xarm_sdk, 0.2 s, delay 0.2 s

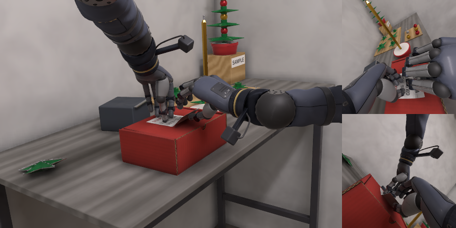R 544 -44 912, 80 -21 -56, 59 22 78, 20, tips 15 29 125, 21 64 125, 4 65 125, -13 64 122, -28 67 110. L 601 -32 895, -5 -4 -100, -48 88 -1, 13, tips 15 -32 124, 21 -61 126, 4 -60 125, -12 -62 121, -28 -64 110. Base. Camera -12 593 1148, 66 -69 -28, -73 -68 -6
right.set_servo_cartesian([544.5, -44.0, 911.6, 125.7, 17.4, 87.7])
right.set_gripper_position(180)
right.move_thumb(14.8, 28.9, 124.7)
right.move_index(21.3, 63.9, 125.1)
right.move_middle(4.2, 64.5, 125.4)
right.move_ring(-12.5, 64.4, 121.9)
right.move_little(-27.9, 66.9, 109.5)
left.set_servo_cartesian([601.0, -31.7, 895.0, -179.5, -3.8, -151.2])
left.set_gripper_position(116)
left.move_thumb(15.1, -32.3, 124.2)
left.move_index(21.1, -61.2, 125.7)
left.move_middle(4.1, -59.6, 124.7)
left.move_ring(-12.1, -62.1, 121.1)
left.move_little(-27.5, -64.2, 109.6)
base.move(0.0, 0.0, 0.0)

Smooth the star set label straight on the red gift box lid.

right.set_servo_cartesian([536.7, -44.8, 911.1, 125.8, 17.4, 87.7])
right.set_gripper_position(178)
right.move_thumb(14.8, 28.4, 124.7)
right.move_index(21.3, 64.0, 125.1)
right.move_middle(4.3, 64.6, 125.4)
right.move_ring(-12.5, 64.6, 122.0)
right.move_little(-27.9, 67.0, 109.5)
left.set_servo_cartesian([601.0, -29.3, 889.4, -180.1, -3.9, -151.2])
left.set_gripper_position(146)
left.move_thumb(14.9, -32.5, 124.2)
left.move_index(21.0, -62.5, 125.1)
left.move_middle(4.2, -66.7, 127.7)
left.move_ring(-12.1, -62.2, 121.1)
left.move_little(-27.4, -64.2, 109.6)
base.move(0.1, 0.0, 0.0)
